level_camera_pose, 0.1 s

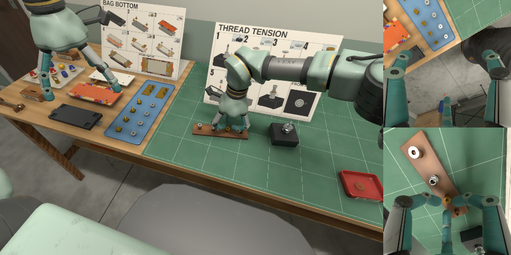R 129 491 412, 0 100 0, 92 0 40, 24, tips 0 -20 132, 17 10 131, -17 10 131. L -249 261 361, 0 100 0, 95 0 -32, 142, tips 0 82 147, 71 -41 147, -71 -41 147. Base. Camera 1331, 0 77 64, 100 0 0
R532623353500600500592500540024t500500500i500500500m500500500 L438565340500600500595500468142t500500500i500500500m500500500 B500500500

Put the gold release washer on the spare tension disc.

R532626353500600500592500540021i499499500m501500500
